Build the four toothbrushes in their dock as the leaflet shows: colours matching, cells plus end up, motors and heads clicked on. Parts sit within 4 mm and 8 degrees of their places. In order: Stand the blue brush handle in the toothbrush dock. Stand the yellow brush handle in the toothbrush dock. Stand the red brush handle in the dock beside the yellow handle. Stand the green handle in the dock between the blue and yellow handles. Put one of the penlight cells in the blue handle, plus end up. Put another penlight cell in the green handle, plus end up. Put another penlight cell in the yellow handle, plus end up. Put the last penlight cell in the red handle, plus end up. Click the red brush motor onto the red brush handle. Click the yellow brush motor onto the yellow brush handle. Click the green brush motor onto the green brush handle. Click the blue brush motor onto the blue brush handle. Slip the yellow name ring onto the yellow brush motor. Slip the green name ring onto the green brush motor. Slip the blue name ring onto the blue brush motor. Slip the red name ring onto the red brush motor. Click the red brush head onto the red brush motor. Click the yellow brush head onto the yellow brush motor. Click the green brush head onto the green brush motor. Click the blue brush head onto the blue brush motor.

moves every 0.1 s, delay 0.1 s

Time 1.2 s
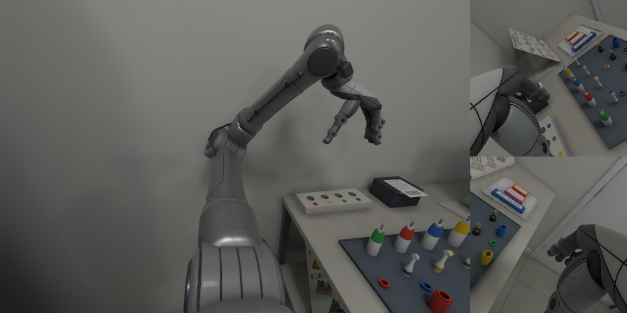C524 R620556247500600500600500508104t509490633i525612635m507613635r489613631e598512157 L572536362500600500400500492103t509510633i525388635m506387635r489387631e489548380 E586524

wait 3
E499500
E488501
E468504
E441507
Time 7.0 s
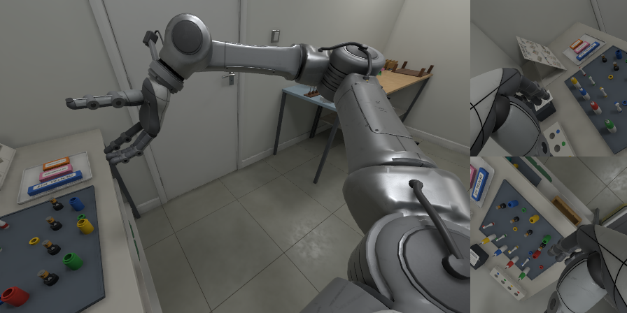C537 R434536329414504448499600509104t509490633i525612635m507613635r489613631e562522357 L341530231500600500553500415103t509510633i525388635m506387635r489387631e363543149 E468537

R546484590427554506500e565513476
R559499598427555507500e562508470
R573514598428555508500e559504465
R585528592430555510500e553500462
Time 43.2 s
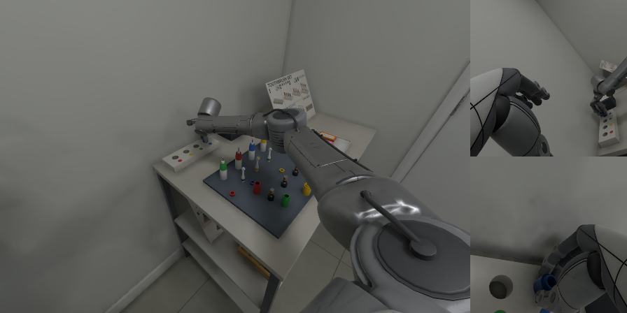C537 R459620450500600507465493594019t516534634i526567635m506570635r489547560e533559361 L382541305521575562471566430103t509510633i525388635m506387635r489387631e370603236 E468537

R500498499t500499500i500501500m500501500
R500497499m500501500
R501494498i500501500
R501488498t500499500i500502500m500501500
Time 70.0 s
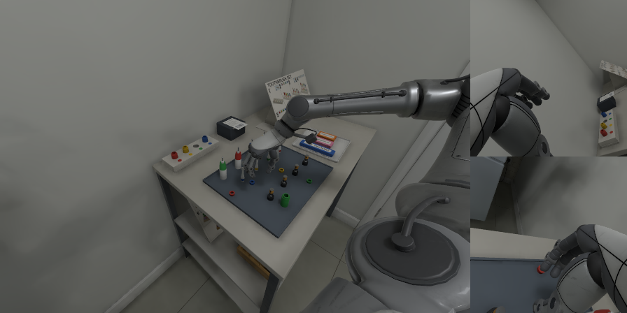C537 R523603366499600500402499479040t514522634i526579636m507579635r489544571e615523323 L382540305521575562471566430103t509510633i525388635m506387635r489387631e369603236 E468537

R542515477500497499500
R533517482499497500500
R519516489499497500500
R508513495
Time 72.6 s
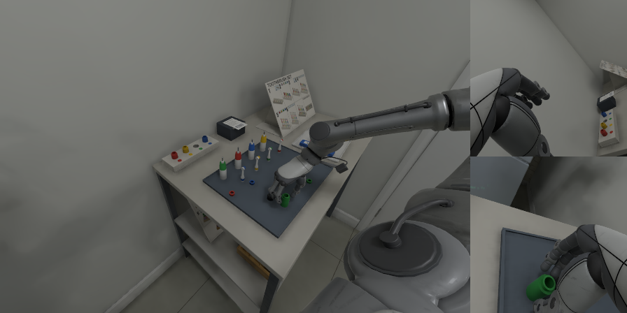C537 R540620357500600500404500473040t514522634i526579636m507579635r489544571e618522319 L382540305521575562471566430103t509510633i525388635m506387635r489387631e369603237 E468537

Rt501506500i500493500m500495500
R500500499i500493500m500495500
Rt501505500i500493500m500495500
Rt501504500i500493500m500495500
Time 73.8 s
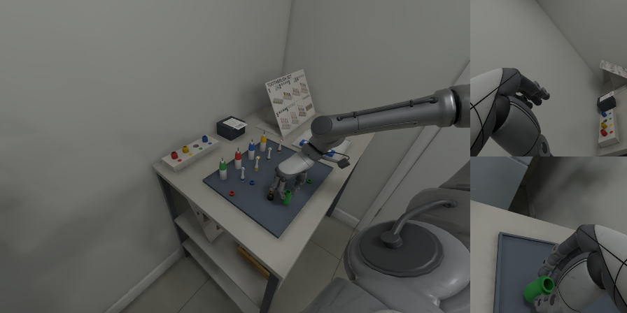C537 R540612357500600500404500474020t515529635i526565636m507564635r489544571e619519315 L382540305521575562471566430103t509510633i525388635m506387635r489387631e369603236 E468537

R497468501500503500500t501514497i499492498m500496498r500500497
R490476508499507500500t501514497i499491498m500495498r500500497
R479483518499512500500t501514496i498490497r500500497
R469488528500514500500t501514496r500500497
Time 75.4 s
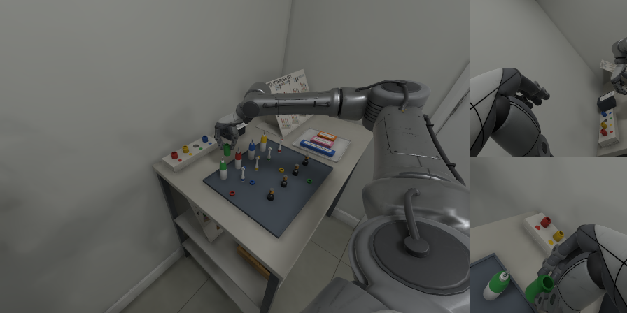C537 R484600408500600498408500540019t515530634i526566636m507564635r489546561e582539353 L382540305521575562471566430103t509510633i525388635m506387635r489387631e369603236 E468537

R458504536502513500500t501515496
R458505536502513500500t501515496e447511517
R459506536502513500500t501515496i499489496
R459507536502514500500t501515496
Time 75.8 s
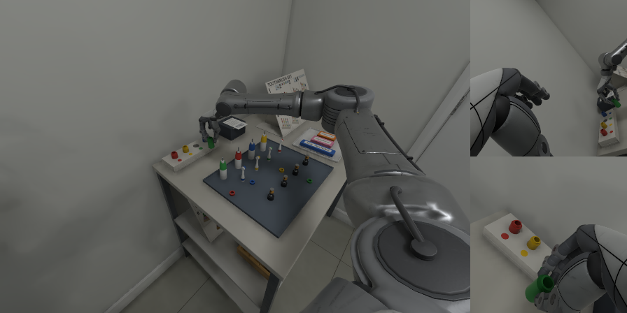C537 R468602422500600499416501554019t515530634i526566636m507564635r489546561e566543359 L382540305521575562471566430103t509510633i525388635m506387635r489387631e369602236 E468537

R460509536502516500500t501515496
R465512531502515500500t501515496
R473514523502514500500t501515496
R484515514502511500500t501515496
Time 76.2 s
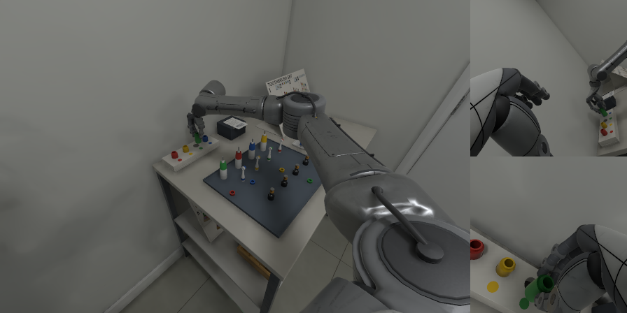C537 R452607437500600498431501573018t515530634i527565636m507564635r489546561e537550362 L382540305521575562471566430103t509510633i525388635m506387635r489387631e370602236 E468537

R493513506502506500500t501515496
R499510501t501515496
Rt501515496
R501501499t501515496
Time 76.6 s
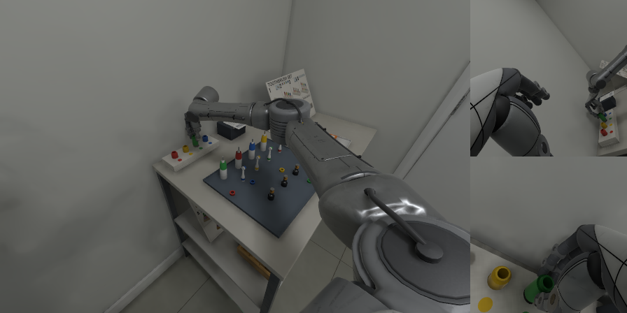C537 R450612439500600499435500576018t515530634i527565636m507564635r489546561e533553362 L382540305521575562471566430103t509510633i525388635m506387635r489387631e369602236 E468537

R501499499501500500500t501515496m500496498
Rt501515496
Rt501515496
R501499499500500501500t501515496
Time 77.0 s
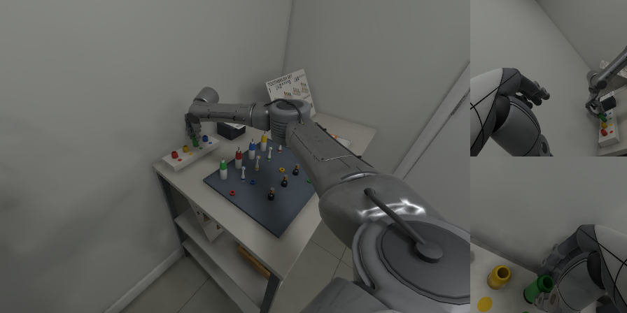C537 R450612440500600500435500576018t515530634i527565636m507564635r489546561e534553362 L382540305521575562471566430103t509510633i525388635m506387635r489387631e370602236 E468537

R501500500500500502500t501515496i497489496
R501500500500500502500
R501500500501500502500
R501501500501500502500
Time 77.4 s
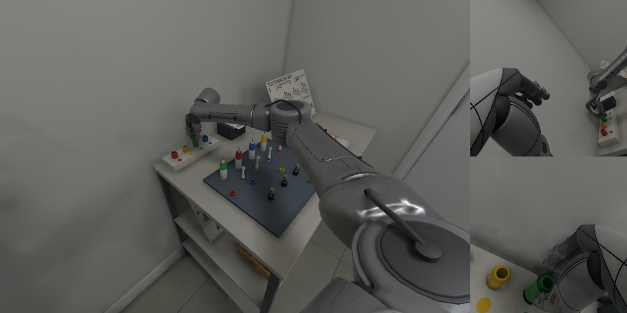C537 R450612440497600501435498576019t515530634i526565636m507564635r489546561e535553362 L382540305521575562471566430103t509510633i525388635m506387635r489387631e370602236 E468537

R502503499
R501505499
R501505499
R501505498
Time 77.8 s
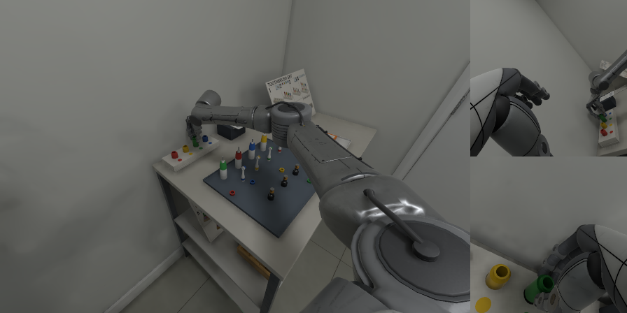C537 R450614441496600501435497576019t515530634i526565636m507564635r489546561e535555362 L382540305521575562471566430103t509510633i525388635m506387635r489387631e369602236 E468537

R501506498e493502500
R500507499
R500504499t502515496m500497499
R501504498
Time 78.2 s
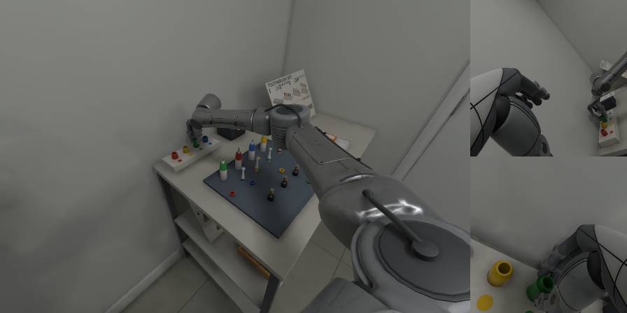C537 R450618440496600501435497576019t515530634i526565636m507564635r489546561e534556362 L382541305521575562471566430103t509510633i525388635m506387635r489387631e370603236 E468537

R501504499
R501505499
hold
hold
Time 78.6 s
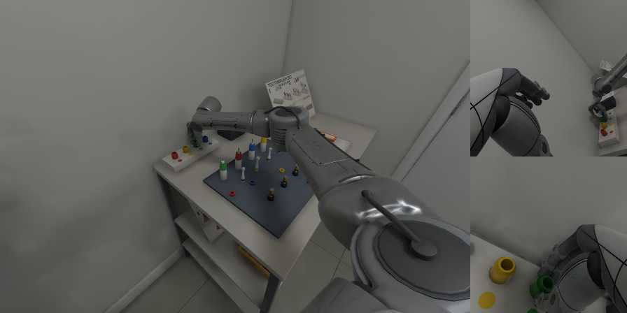C537 R450620440496600501435497576019t515530634i526565636m507564635r489546561e534557362 L382541305521575562471566430103t509510633i525388635m506387635r489387631e370603236 E468537

hold
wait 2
R501499498
hold
R501499498
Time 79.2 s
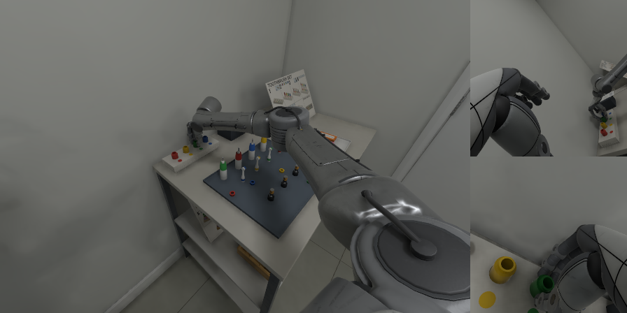C537 R450620440496600501435497576019t515530634i526565636m507564635r489546561e534557362 L382541305521575562471566430103t509510633i525388635m506387635r489387631e370603236 E468537

hold
R501499498
Rt502512497i498492497m500498499
Rt500504499i499497499m500499500
R500498499t500499500i500501500m500501500
R500497499
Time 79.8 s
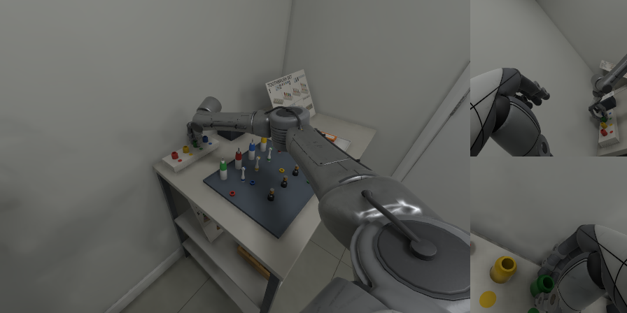C537 R450620440496600501435497576019t515530634i526566636m507564635r489546561e534557362 L382541305521575562471566430103t509510633i525388635m506387635r489387631e370603236 E468537

R501496498t500499500m500501500
R501491498i500501500m500501500
R501485499t500497500i500503500m500503500
R501473499t499494500i500509500m500509500r500499503
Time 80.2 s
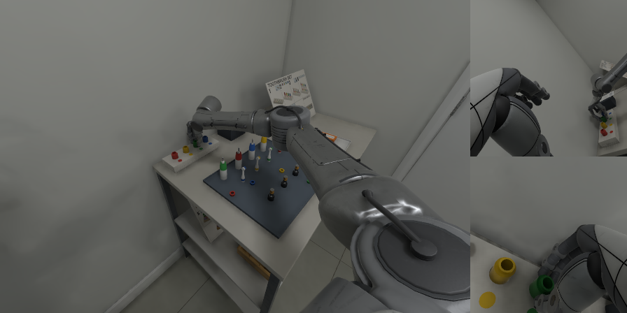C537 R450617440496600501435497576023t515528634i526567636m507566635r489546561e535556362 L382541305521575562471566430103t509510633i525388635m506387635r489387631e370603236 E468537

R500462498i500509500m500510500r500499506
R500458498t500497500r500499506
R503462498t500501500r500499506e499480500
R513471496t500502500r500499505
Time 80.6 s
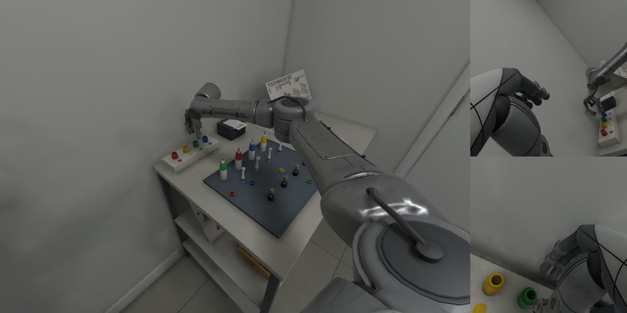C537 R450604440496600501435496576037t514522634i526576636m507575635r489545566e536550362 L382541305521575562471566430103t509510633i525388635m506387635r489387631e370603236 E468537

R524480494500499500500r500499504
R538488491t500501500
R549494489500499500500
R555498487
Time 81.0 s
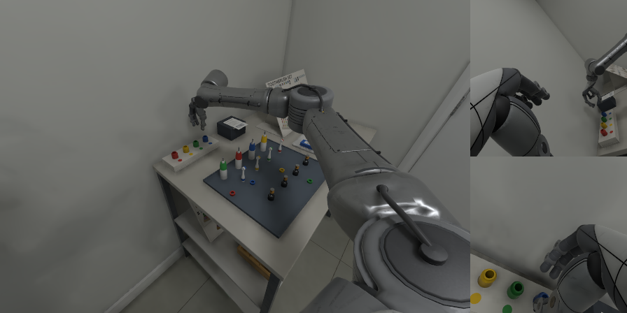C537 R459595438496600502434496575036t514524634i526577636m507576635r489544571e548544362 L382541305521575562471566430103t509510633i525388635m506387635r489387631e370603236 E468537

R555499487499498500500e549492490
R554500487
R554502487
R554503488499499500500
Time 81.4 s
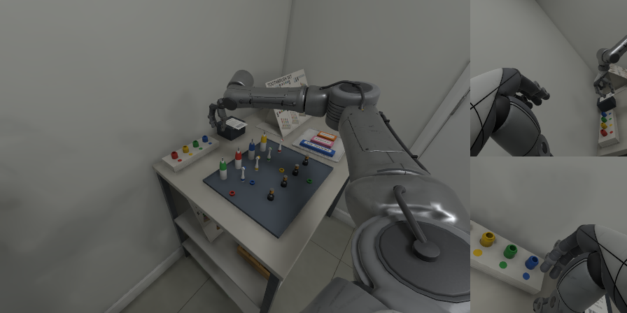C537 R484595432496600502433496574036t514524634i526577636m507576635r489544571e575540356 L382540305521575562471566430103t509510633i525388635m506387635r489387631e370603236 E468537

R555503488
R554503487
R554504487500499500500
R554504487
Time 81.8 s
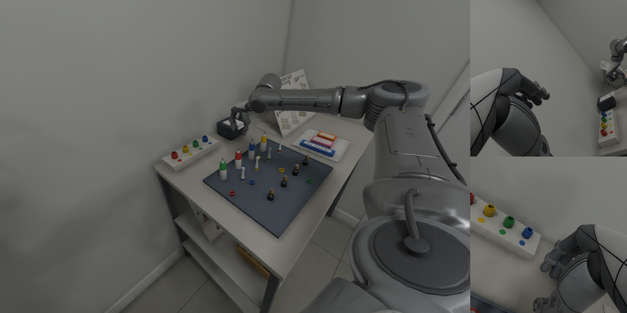C537 R504596428496600502433496574036t514524634i526577636m507576635r489544571e589537349 L382540305521575562471566430103t509510633i525388635m506387635r489387631e369603236 E468537

R554505487
R554505487499499499500
R553506487
R553506488500499500500
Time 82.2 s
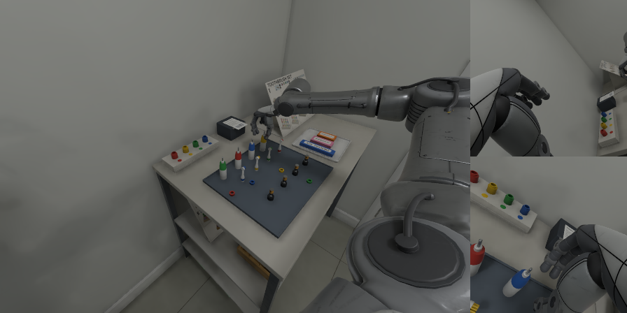C537 R530599423496600502431496573036t514524634i526577636m507576635r489544571e606531335 L382540305521575562471566430103t509510633i525388635m506387635r489387631e369603236 E468537

R553506488
R552506487500499500500
R552507487
R552510487
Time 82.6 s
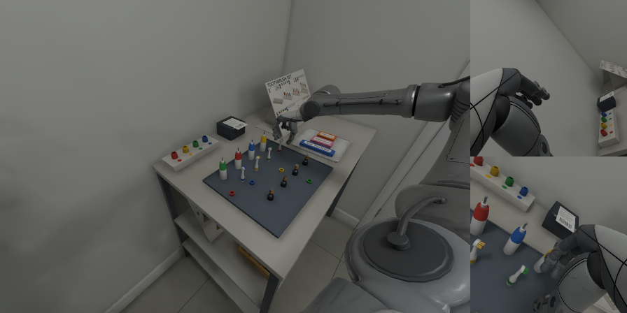C537 R552602418496600503430495572036t514524634i526577636m507576635r489544571e614526325 L382540305521575562471566430103t509510633i525388635m506387635r489387631e369603236 E468537

R549511488499499499500
R542514490500498499500
R532515492
R518514495
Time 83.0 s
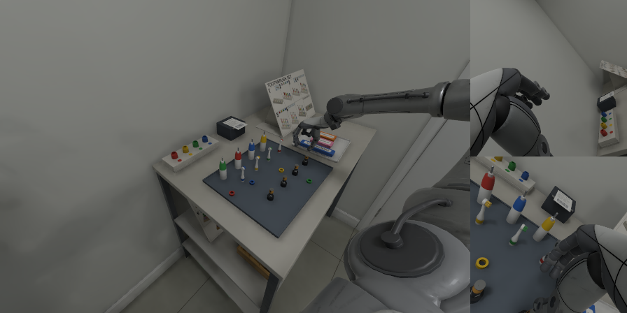C537 R572608414496600503429495570036t514524634i526577636m507576635r489544571e617523320 L382540305521575562471566430103t509510633i525388635m506387635r489387631e369603236 E468537

R507511497
R501506498
hold
hold
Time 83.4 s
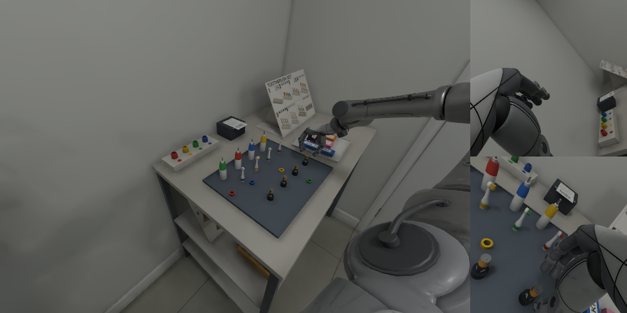C537 R575612413496600503429496570036t514524634i526577636m507576635r489544571e617524320 L382540305521575562471566430103t509510633i525388635m506387635r489387631e369603236 E468537

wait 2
R499499499
R498499499
R499498499
hold
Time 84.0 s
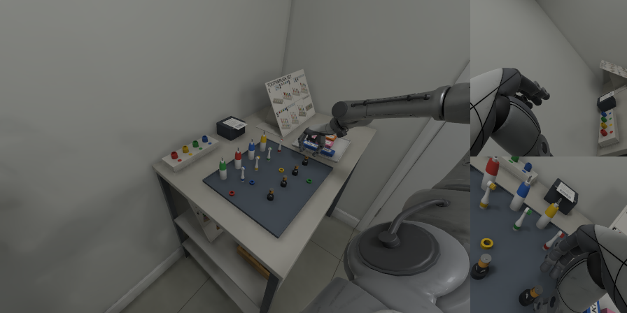C537 R575612413496600503429496570036t514524634i526577636m507576635r489544571e617524320 L382540305521575562471566430103t509510633i525388635m506387635r489387631e369603236 E468537

hold
hold
R499507499t501504500i500495500m500497500
R499514499t500503499i499497499m500499500
R500515499t501508499i499495499m499497500r500500499
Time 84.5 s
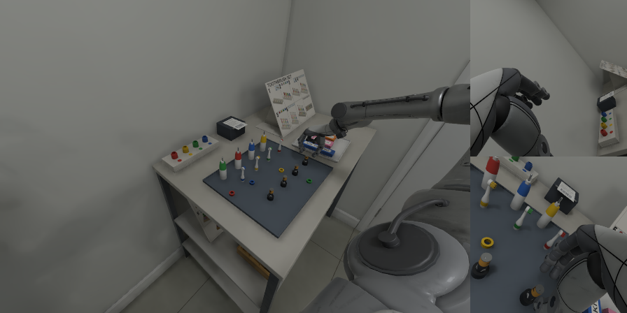C537 R575615413496600503429496570031t515527634i526574636m507575635r489544571e617525321 L382540305521575562471566430103t509510633i525388635m506387635r489387631e369603236 E468537

R501511499t500502500i500498500m500498500r500499500
R500506498t500502500i500498500m500499500r500499500
Rt500506499i500496499m500496499r500500498
Rt500501500i500499500m500499500r500501500
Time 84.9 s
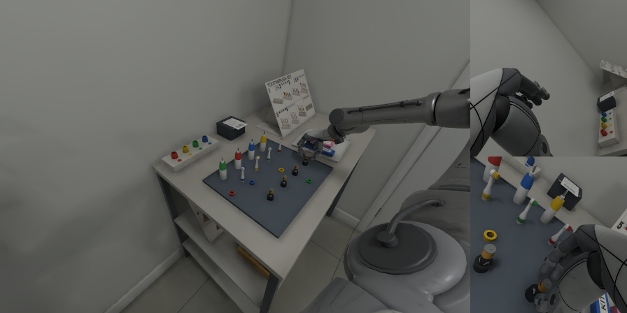C537 R575619413496600503429496570025t515531634i525571635m507573635r489543571e616526322 L382540305521575562471566430103t509510633i525388635m506387635r489387631e369603236 E468537

Rt500499500i500501500
R500499499t500498501i500501501m500500501r500500502
Rt500502500i500496500m500496500
R500500499m500495500
Rt501504500i500495500m500495500
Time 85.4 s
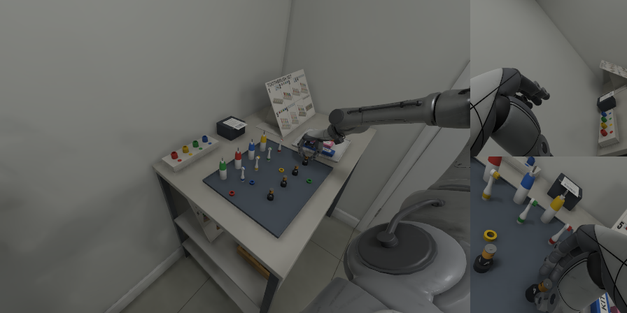C537 R575619413496600503429496570021t516532634i525569635m507569635r489543572e616527322 L382540305521575562471566430103t509510633i525388635m506387635r489387631e369603236 E468537

Ri500495500m500495500
Rt500503500m500495500
Rt500503500i500495500m500495500
Rt501503500i500495500m500495500
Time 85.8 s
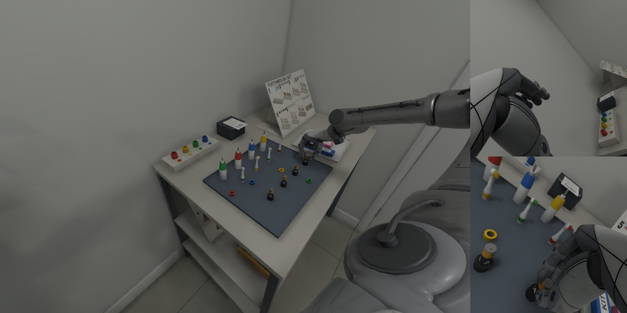C537 R575619413496600503429496570011t516536634i525563635m507563635r489543572e616527322 L382540305521575562471566430103t509510633i525388635m506387635r489387631e369603236 E468537

Rt501503500i500495500m500495500
R500494499t500499500i500498500m500499500
R500490499t500505499i499498499m500498499r500500499
R500486498t501510497i499497498m500497497r500500497
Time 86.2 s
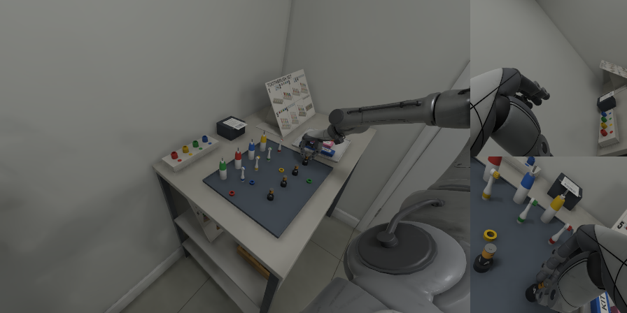C537 R575619413496600503429496570008t516536635i526560636m507560636r489543572e617526322 L382540305521575562471566430103t509510633i525388635m506387635r489387631e369603236 E468537

R499482498t501513496i499496498m499495497
R500475499t501512496r500500497
R499471499t501511497i499494498r500500497
R494473500t501510497m500495498r500500497
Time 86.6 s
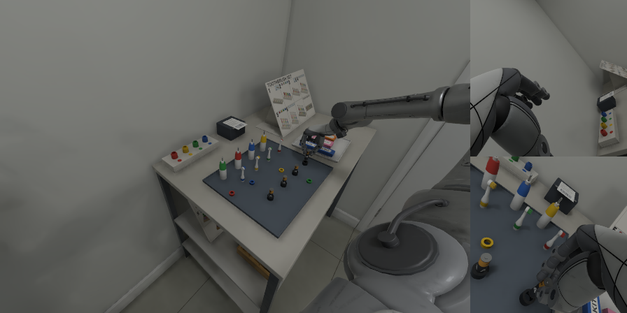C537 R575611413496600503429496570006t517538634i526560635m506560635r489543569e617523320 L382540305521575562471566430103t509510633i525388635m506387635r489387631e369603236 E468537

R486479503501500500500t500510497r500500497
R473485507501500499500t500510497r500500497
R461488511501500498500t500510497r500501497
R453490513502500498500t500510497r500501497e488511521
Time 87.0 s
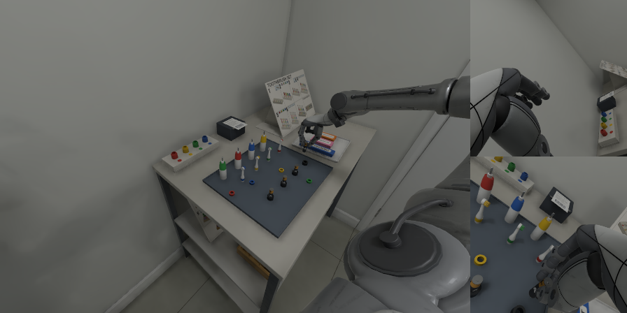C537 R567602416497600504429496570005t517538634i526560635m506560635r489544564e616524322 L382540305521575562471566430103t509510633i525388635m506387635r489387631e369603236 E468537

R449492514t500510497
R447492514502500499500t500510497r500501498
R449494514502500499500t500510497
R449495514502500499500t500510497r500501499
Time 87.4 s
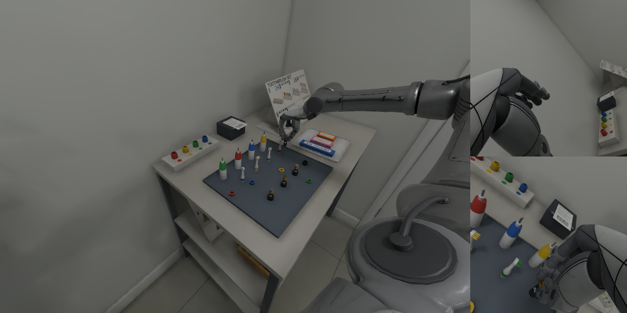C537 R545599422500600505429496570005t517538634i526560635m506560635r489545561e609529332 L382540305521575562471566430103t509510633i525388635m506387635r489387631e369603236 E468537

R449495515502500499500t500510497i498493498r500502499
R448496515502500499500t500510497
R448495514502500499500t500510497
R448496514502500499500t500510497e464513527
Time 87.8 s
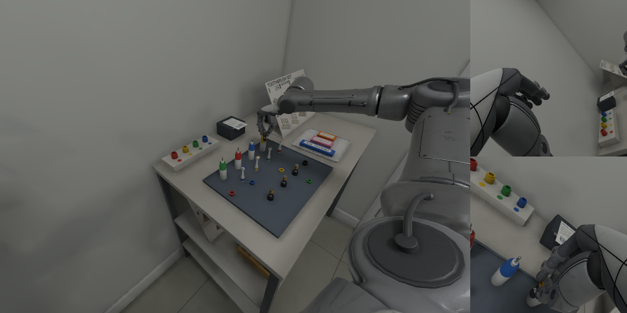C537 R524598429502600507429496570005t517538634i526560636m506560635r489547560e597536344 L382540305521575562471566430103t509510633i525388635m506387635r489387631e369603236 E468537

R448497514503500499500t500510497e461512526
R448497514t500510497e457510525
R449498514502500499500t500510497
R449498515502500499500t500510497
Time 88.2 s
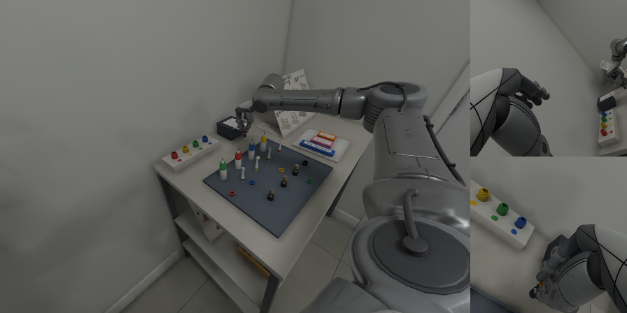C537 R502596436503600509429496570005t517538634i526560636m506560635r489547560e580540354 L382540305521575562471566430103t509510633i525388635m506387635r489387631e369602236 E468537

R449499514502499499500t500510497
R449500514502500499500t500510497
R449501514503500499500t500510497
R449503514503500498500t500510497m500496499
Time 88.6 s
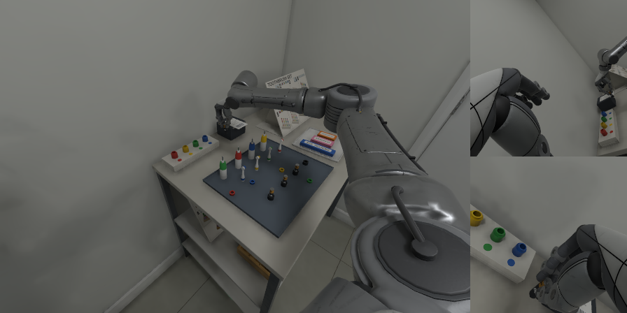C537 R480597443504599510429496570005t517538634i526560636m506560635r489547560e558544361 L382540305521575562471566430103t509510633i525388635m506387635r489387631e369602236 E468537

R452505514t500510497
R460509511502500499500t500510497
R471512507503500499500t500510497m500496498
R485512504t500510497
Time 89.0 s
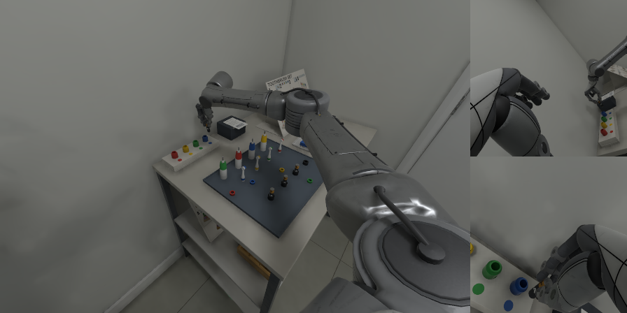C537 R461600449507599512429497570005t517538634i526560636m507560635r489547560e538548362 L382540305521575562471566430103t509510633i525388635m506387635r489387631e370602236 E468537

R496511501t499510497
R502507499t499510497
Rt499510497
Rt499511496
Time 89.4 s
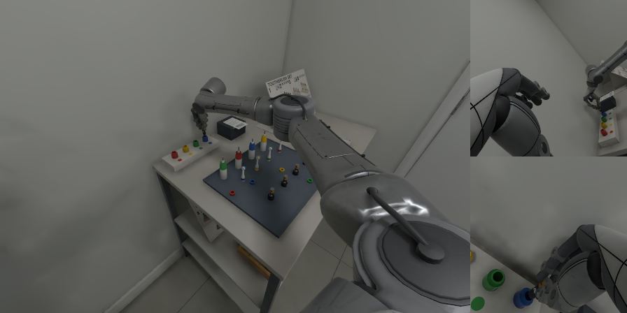C537 R458604450507599513429496570005t517538634i526560636m507559635r489547560e535550362 L382540305521575562471566430103t509510633i525388635m506387635r489387631e369602236 E468537

Rt499511496
Rt499511496
Rt499510497
Rt499510497
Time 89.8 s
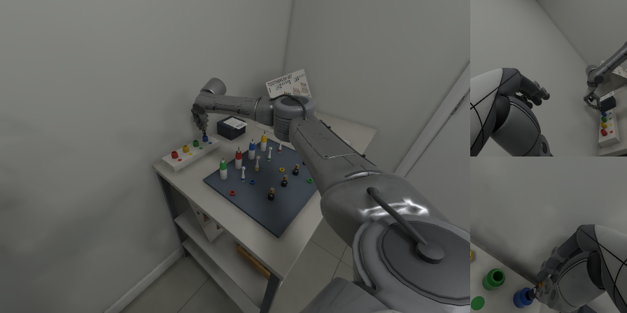C537 R458604450507599514429495570005t517538634i526560636m507560635r489547560e536550362 L382540305521575562471566430103t509510633i525388635m506387635r489387631e370602236 E468537

R502500498t499510497
Rt499511497e494498501
Rt499511497
Rt499511497
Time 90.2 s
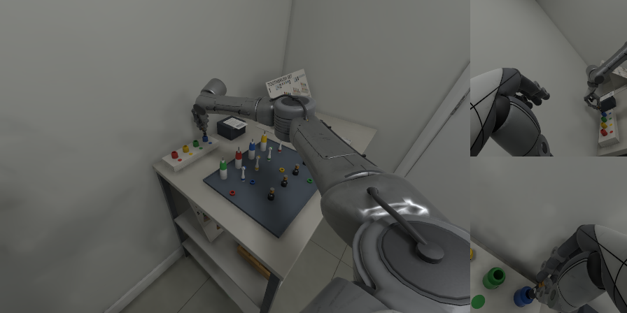C537 R459605450507599514429495570005t517538634i526559636m507559635r489547560e536550362 L382540305521575562471566430103t509510633i525388635m506387635r489387631e370603236 E468537

R501499498t499510497
Rt499510496
R501500499500500501500t499511496
R501502499500499502500t499511497
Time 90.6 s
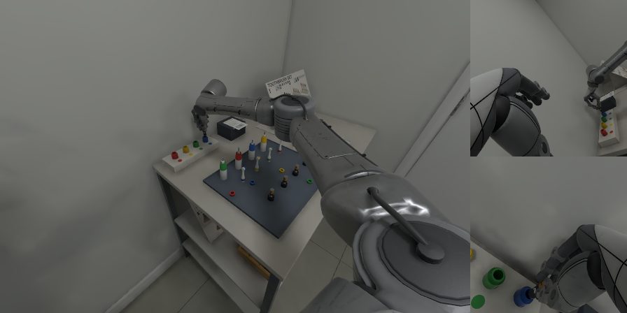C537 R459605450507599514429495570005t517538634i526559636m507559635r489547560e536550362 L382541305521575562471566430103t509510633i525388635m506387635r489387631e370603236 E468537

R502503498t499510497
R502503498500500501500t499510497
R501503499499500502500t499510497
R501502500497500504500t499511497
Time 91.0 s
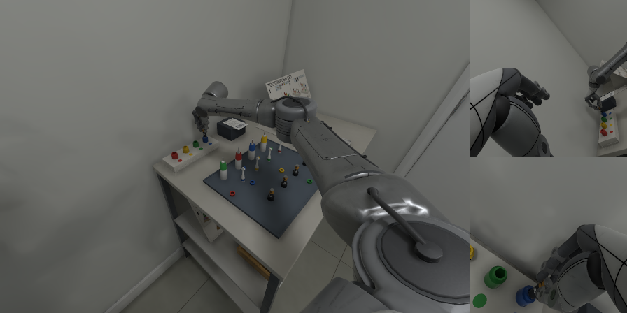C537 R459607450505599513428494569005t516538634i526559636m507559635r489547560e537551362 L382541305521575562471566430103t509510633i525388635m506387635r489387631e370603236 E468537

R503503501494500506500t499511497
R504503502494500506500t499511497
R504503501494500505500t499510496
R503503500496501504500t499510496
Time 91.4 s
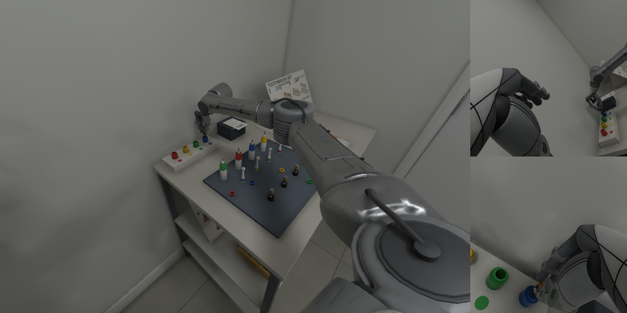C537 R460609451496600504429494570005t517538634i526559636m507560635r489547560e535553362 L382541305521575562471566430103t509510633i525388635m506387635r489387631e370603236 E468537

R502504499t499510496
R501504498t499510497
R501504498t499510497
R501505498t498510497
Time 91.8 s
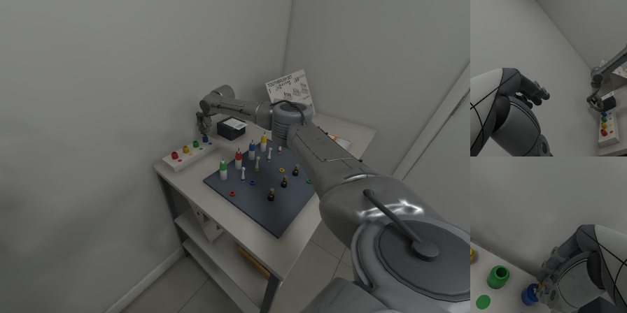C537 R460611451494600503429494571006t517538634i526559636m507559635r489547560e535554362 L382541305521575562471566430103t509510633i525388635m506387635r489387631e370603236 E468537

R501505498t499511497
R501504498t498511497
R501504498t498511497m500497499
R501503498t498510497
